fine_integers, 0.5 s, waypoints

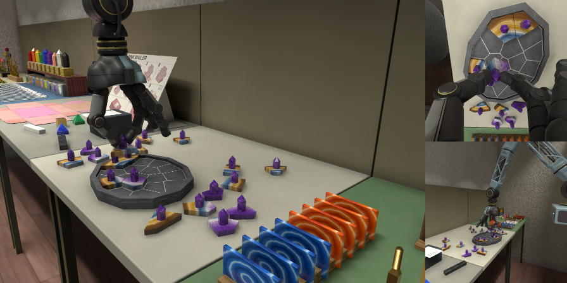R 617 17 968, 4 0 -100, 100 3 4, 10, tips 0 -18 175, 30 107 171, 0 15 177, -30 96 176. Base. Camera 279 -646 1171, 65 70 -29, 74 -68 1
61652,1660,96780,21723,22289,457,977,0,-1819,17485,3035,10722,17079,0,1488,17724,-3034,9584,17573,0,0,0

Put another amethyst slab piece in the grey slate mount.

63558,-6593,96504,13446,28253,652,0,0,-551,16971,3034,10712,17086,0,-509,16827,-3034,9504,17602,12,0,0
